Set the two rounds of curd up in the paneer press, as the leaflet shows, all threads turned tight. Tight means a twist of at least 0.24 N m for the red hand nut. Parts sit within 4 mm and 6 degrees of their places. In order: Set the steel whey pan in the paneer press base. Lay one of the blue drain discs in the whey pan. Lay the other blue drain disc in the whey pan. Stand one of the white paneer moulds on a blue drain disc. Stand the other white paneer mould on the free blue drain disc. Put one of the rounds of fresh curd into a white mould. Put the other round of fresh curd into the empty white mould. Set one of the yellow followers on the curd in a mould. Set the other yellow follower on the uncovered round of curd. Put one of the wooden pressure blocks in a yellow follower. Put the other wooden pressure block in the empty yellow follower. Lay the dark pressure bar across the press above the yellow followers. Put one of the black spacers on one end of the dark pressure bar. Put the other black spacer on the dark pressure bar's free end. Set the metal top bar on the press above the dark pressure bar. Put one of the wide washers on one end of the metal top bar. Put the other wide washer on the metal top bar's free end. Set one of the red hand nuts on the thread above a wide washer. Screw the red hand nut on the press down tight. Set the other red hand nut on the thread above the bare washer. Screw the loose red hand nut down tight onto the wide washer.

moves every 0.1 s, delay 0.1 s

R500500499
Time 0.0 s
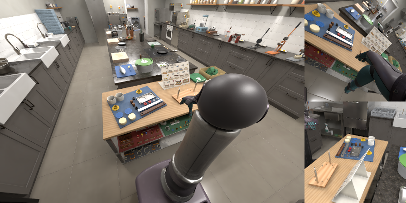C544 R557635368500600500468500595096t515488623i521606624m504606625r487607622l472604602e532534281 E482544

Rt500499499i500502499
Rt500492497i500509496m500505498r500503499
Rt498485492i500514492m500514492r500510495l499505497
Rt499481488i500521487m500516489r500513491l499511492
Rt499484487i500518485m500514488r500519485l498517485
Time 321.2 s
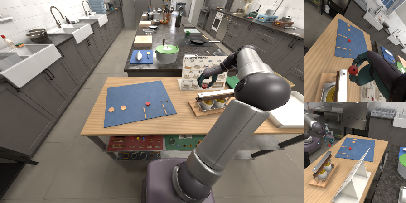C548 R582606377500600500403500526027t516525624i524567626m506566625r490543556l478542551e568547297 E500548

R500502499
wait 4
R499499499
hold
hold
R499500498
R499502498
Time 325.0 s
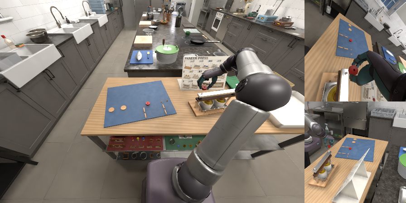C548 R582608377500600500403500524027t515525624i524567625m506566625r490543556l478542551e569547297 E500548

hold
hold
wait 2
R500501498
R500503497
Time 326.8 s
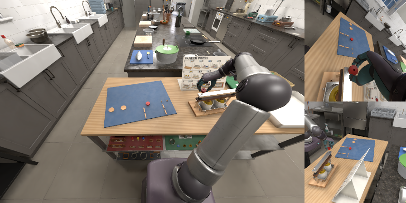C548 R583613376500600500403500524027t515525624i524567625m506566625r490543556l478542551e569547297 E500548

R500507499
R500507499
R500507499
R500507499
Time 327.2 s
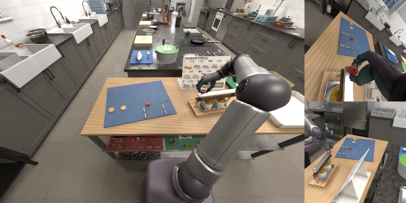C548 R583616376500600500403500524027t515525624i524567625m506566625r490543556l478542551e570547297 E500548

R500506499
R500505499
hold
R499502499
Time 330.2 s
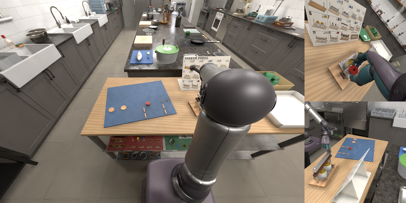C548 R584618375499600501585501552027t515525624i524567625m506566625r490543556l478542551e533534281 E500548

R500499498499573499500t504517496i498489497m500493498
R499499498499560498500t502508498i499495499m500497499
R499500498499539499500t499501500i500501500m500501500
R499499499499505499500t500499500i500503500m500503500
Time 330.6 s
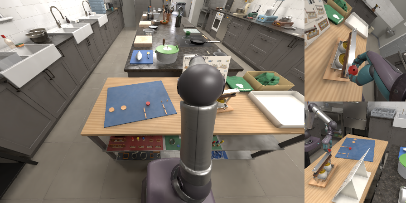C548 R584618375500600501598501480027t515524625i524567625m506565625r490543556l478542551e526541297 E500548

R500499499499471500500t500497500i500505500m500505500
R500499499499446500500t501494500i500508500m500509500r500499502l500499502
R499500500499433500500i500506500m500508500r500497504
R498500500500431500500t500498500i500503500m500504500r500498506l501498505
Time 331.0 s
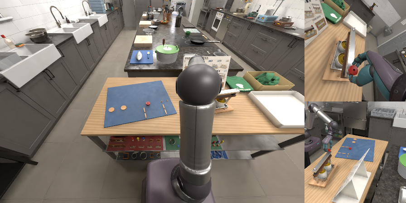C548 R584618375500600500600500493037t515520625i524573625m506572625r490543557l478542551e526539294 E500548

R498499500501436499500r500499503l500499503
R499499500501441499500r500500502l501498505
R500498499501447499500r500500502
R501498499501451499500
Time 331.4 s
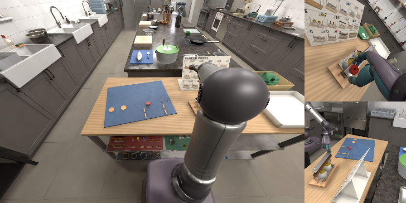C548 R583619375499600499580501560043t515518625i524576625m506576625r490540562l478540556e534534280 E500548

R501498499501454499500r500500502l500500502
R501498499501455500500r500500502
R501498500501455500500r500500502
R501498501502454500500
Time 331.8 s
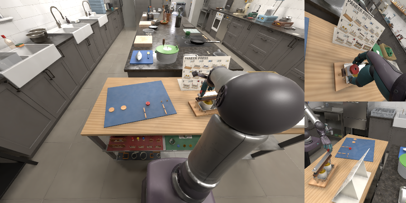C548 R583619375500600498539501592043t515518625i524576625m506576625r490540565l478539560e540533275 E500548

R501498501502451501500
R501498501501443501500
R500498500501435501500
R500498500501429501500
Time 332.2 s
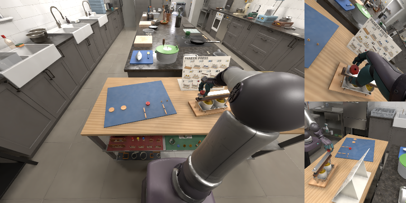C548 R583619375501600499496502600043t515518625i524576625m506576625r490540566l478539560e549534278 E500548

R500498500501426502500t500505500i500495500m500495500
R501499499501425502500
R501499499500432502500t500505500i500495500m500495500
R501499498500453502500t500501500i500495500m500495500
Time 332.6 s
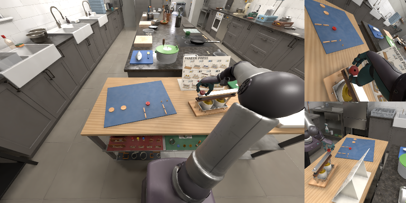C548 R583618375502600500421502562035t515521625i524572625m506572625r490540566l478539560e563541289 E500548

R500499498500481501500t499500500i500495500m500495500
R500499498500516501500i500494500m500495500
R500499498500544500500t500505499i500498499m500498499
R501499498500563500500t501512498i499496499m500496498r500500498l501500498
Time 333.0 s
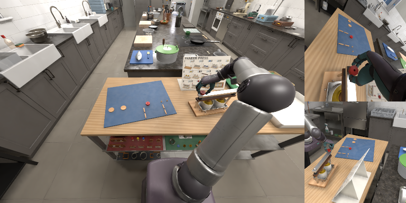C548 R583618375501600500406500533031t515522625i524567626m506567626r490540566l478539560e569546294 E500548

R501500498500571500500t502518496i499494498m500493497r500500497
R500499498501574500500t503517496i499492498m499492497r500500497l501500497
R500499498501572500500t503518496i499490498m499490497r500500497
R500499498502565500500r500500497l501500497
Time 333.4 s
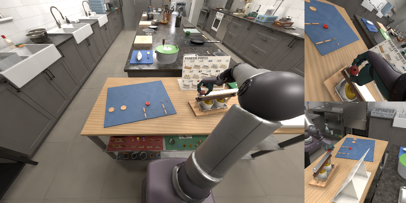C548 R583618375501600499450502586027t514525624i524567625m506568625r490540563l479539558e556537283 E500548

R500499498502557500500t504517496r500500497
R500499498502551500500t504516496i498490497r500500497l500500498
R500499498501547500500i498489497r500501497l500500498
R500500498501545500500
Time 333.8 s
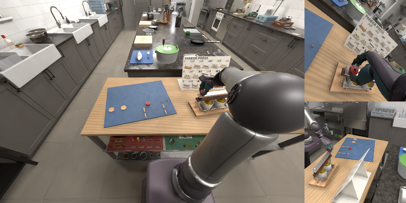C548 R584618375500600499507501600027t514526624i525567626m506568626r490540560l479539555e545533276 E500548

R499500499501544500500r500501498l500501498
R499500499500546499500
R500499499500549499500
R500499499500552499500r499501499l500501499
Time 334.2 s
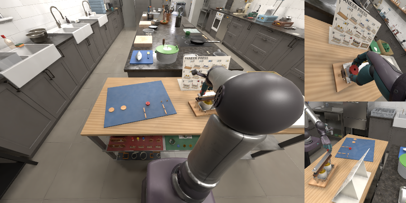C548 R583618375499600500559501581027t515526624i524568626m506568626r490541557l479540552e538533276 E500548

R500499499500558499500
R500499499500565498500e470517548
R500499499500571498500r500502499l500501499
R500499499500572498500t501514496i498490497m500492497r500501500
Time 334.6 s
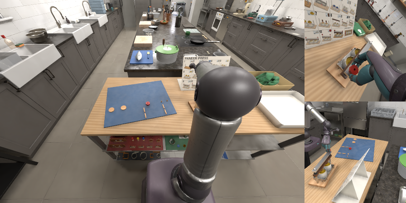C548 R584618375499600500594501533027t515525624i524567626m506567625r490542556l478541551e531535285 E500548

R499499499500556499500t500506499i499496499m500497499
Rt500499500i500501500m500501500r500499500l500499501
R499499498500497500500t501498500i500504500m500503500r500499500
R500499498499465500500t501496500i500505500m500505500
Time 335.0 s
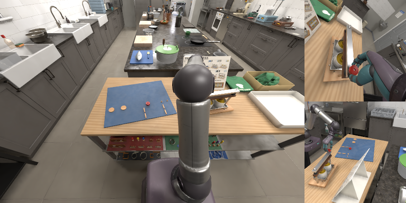C548 R584618375500600500595500469029t515524624i524568626m506568626r490542556l478542551e524543301 E500548

R500499498499442500500t500493500i500508500m500508500r500499504l501499502
R500500499500431500500t500496500i500505500m500506500l501499505
R500500499500432500500r500499507
R499499499501437499500m501500500
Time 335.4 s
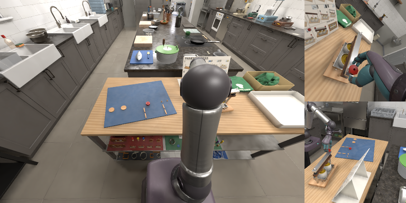C548 R584619375499600499599501516043t515518624i524576626m506575626r490541559l478540554e528537290 E500548

R499499499501443499500r500500504l500500502
R500498499501448499500r500500502
R501498499501452499500r500500502l500500502
R502498499502454500500
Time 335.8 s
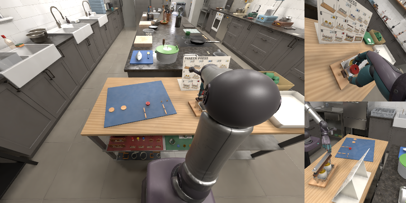C548 R583619375499600498573502568043t515518624i524576626m507576626r490540564l478540557e536533278 E500548

R502498499502455500500l501500501
R502498500502455500500
R502497501502454500500l501500501
R501498501501450500500l500499501
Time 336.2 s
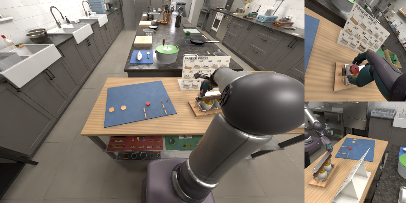C548 R583619375500600498526502597043t515518624i524576626m507576626r490540566l479540559e542533275 E500548

R501498500501441501500
R501499500501433501500
R501498500502428502500
R501498500501426502500t500505500i500494500m500494500
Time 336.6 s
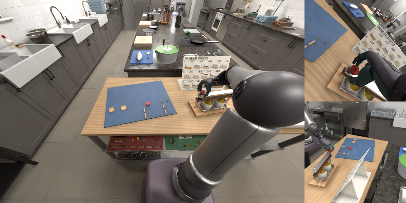C548 R583619375502600498466502594043t515518624i524576626m507576626r490540566l478539560e553535281 E500548

R501499499501426502500
R502499498500436502500t500505500i499494500m500494500
R502500498500457502500t499500500i499493500m500494500
R501499498500478501500i500494500m500494500
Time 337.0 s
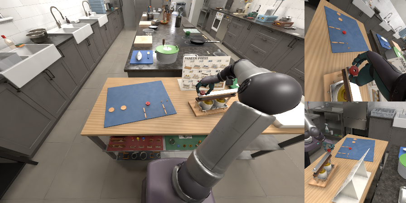C548 R583619375501600500409501542033t516522625i524570626m507570626r490540566l478539560e567544293 E500548

Rt499501499i500498499m500498499
Rt500507499i500496499m500497498r500500499l501500499
Rt501514497i499494498m499494497r500500497l501500497
Rt502518496i499491497m499491496
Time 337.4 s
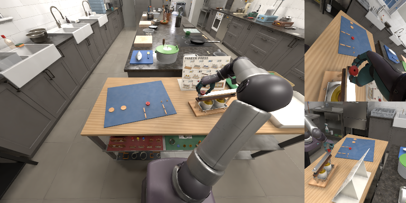C548 R583618375500600500403500525030t515522624i524567626m507567626r490540566l478539560e570547296 E500548

R501499498500510500500r500500497l501500497
R501499498500531500500i499490497m500491497r500500497l501501497
R501499498500552500500
R501499498500566500500r500500497l500500498
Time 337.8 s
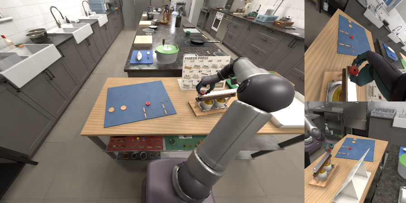C548 R583619375500600500406500534027t514524624i524566625m506566625r490540562l479539556e569546294 E500548

R501499498500572500500l500500498
R501499497500575500500t504516496r500501497l500500498
R501499497501571500500
R501499497501563500500r500501498l500501499
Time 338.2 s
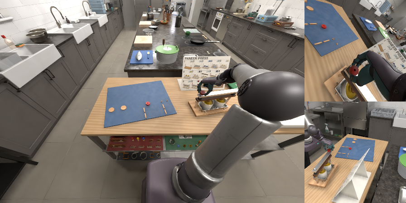C548 R583619375500600499444501583027t513524624i524566625m506567625r490540559l479540553e556537283 E500548

R501499497501555499500
R501499497501550499500
R500499497501547499500m500490497r499501499l500501499
R500499497501545499500
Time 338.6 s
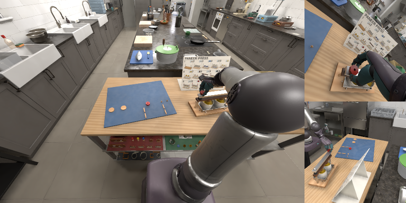C548 R584619375500600498509502600027t515525624i525567625m506567625r490541557l479540552e545533276 E500548

R500499498501545500500
R500499498500546500500
R500499498500549499500
R500499498500553498500
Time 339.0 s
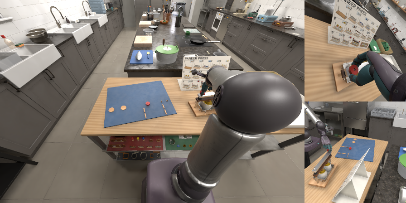C548 R584619375499600499555501583027t515526624i525568625m506567626r490542556l478541551e538533276 E500548

R500499498500560498500i497488497r500501499
R500499499500567498500
R500499499500572499500
R500499499500570498500t500511498i499491498m500493498
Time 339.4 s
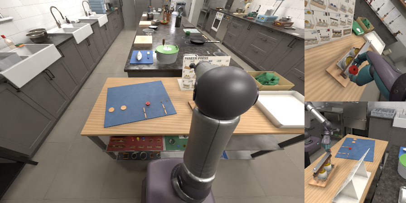C548 R584619375499600500595501530027t516525624i524567625m506566625r490543556l478541551e530536286 E500548

R499499498499551499500t500504499i500498499m500498499
R499499499499526499500t500500499i500502500m500502500
R500499498500490500500t501498500i500504500m500504500
R501499498500459500500t501496500i500506500m500505500
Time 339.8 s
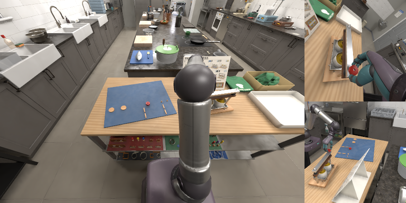C548 R584619375500600500595500469029t515523624i524568625m506567626r490543556l478541551e525543301 E500548

R501499498500439500500t500494501i500507500m500508500r500498504l500499504
R500499499500431500500t499497500m500506500r500499503l500499503
R499499500500433500500t499499500m500503500r500499506l501498506
R499499500501438500500l500500503
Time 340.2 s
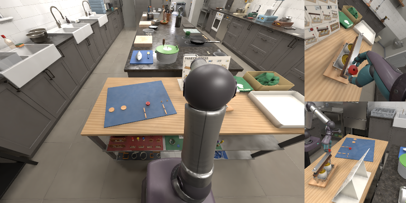C548 R584619375499600499598501520042t516518624i524575625m506575626r490541559l478540554e529537288 E500548

R499499499501443500500l500500503
R500499499502448499500i500499500r500500502
R501498498502452499500r500500502l501500502
R502498499502455499500r500500502
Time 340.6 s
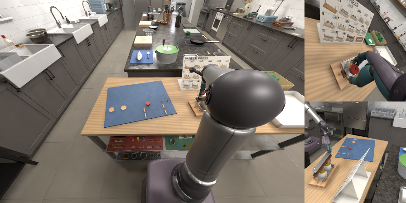C548 R583619375499600498566502575042t515518624i524576625m506576626r490541563l478540557e537533277 E500548

R502498499501456500500r500500502
R502498500501455500500l500499501
R501498500502454500500r500499501
R501498500502448501500
